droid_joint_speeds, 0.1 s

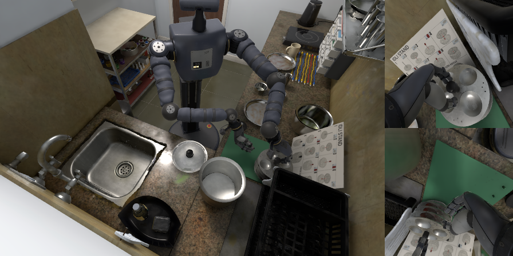R joints 63 5 -87 83 32 -59 -127, 595 150 116, 80 56 -20, -17 -11 -98, 18, tips 15 30 124, 21 64 126, 4 63 125, -13 64 122, -28 66 109. L joints 79 21 -83 59 43 -92 97, 704 235 158, 0 0 -100, -51 -86 0, 44, tips 15 -17 124, 24 -76 125, 6 -76 125, -10 -41 66, -21 -39 59. Torso joints 770. Base. Camera 1012 -303 1028, -56 16 -81, 26 96 1

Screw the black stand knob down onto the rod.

[0.00, -0.01, 0.00, 0.01, -0.01, -0.01, 0.01, 0.81, 0.000, 0.000, 0.000, 0.000, 0.000, 0.000, 0.000, 0.000, 0.000, 0.000, 0.000, 0.000, 0.000, 0.000, 0.000, 0.00, 0.02, 0.00, 0.03, 0.00, -0.01, 0.01, 0.54, 0.000, 0.000, 0.000, 0.000, 0.000, 0.000, 0.000, 0.000, 0.000, 0.000, 0.000, 0.000, 0.000, 0.000, 0.000, 0.000, 0.000, 0.000, 0.00]
